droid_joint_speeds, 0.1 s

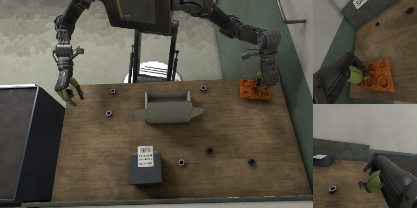R joints -1 41 -7 131 25 -43 52, 474 -189 951, 51 52 -69, 85 -16 50, 22, tips 15 21 125, 15 72 125, 6 43 74, -10 40 66, -22 39 60. L joints -24 37 64 121 47 -93 6, 252 577 911, -1 0 -100, -85 -53 0, 0, tips 16 -38 124, 20 -51 126, 6 -44 65, -10 -41 57, -21 -41 52. Torso joints 396. Base. Camera 771 244 1774, -38 -11 -92, -19 98 -4

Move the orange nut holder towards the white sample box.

[0.00, 0.00, 0.00, 0.00, 0.00, 0.00, 0.00, 0.77, 0.000, 0.000, 0.000, 0.000, 0.000, 0.000, 0.000, 0.000, 0.000, 0.000, 0.000, 0.000, 0.000, 0.000, 0.000, 0.04, 0.09, -0.19, 0.04, 0.45, 0.07, -0.44, 1.00, 0.000, 0.000, 0.000, 0.000, 0.000, 0.000, 0.000, 0.000, 0.000, 0.000, 0.000, 0.000, 0.000, 0.000, 0.000, 0.000, 0.000, 0.000, 0.00]
